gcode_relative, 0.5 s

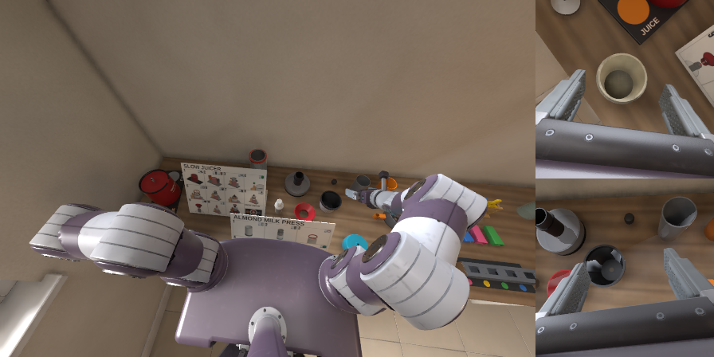R 432 -357 253, 63 12 -77, 18 -98 0, 94. L 161 480 167, 41 41 -81, 71 -70 0, 94. Base. Camera 10 6 948, 54 6 -84, 10 -99 0

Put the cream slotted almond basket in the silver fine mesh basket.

T1 G91 G1 X0.2 Y0.7 Z0.1
T2 G91 G1 X16.5 Y17.6 Z-35.7
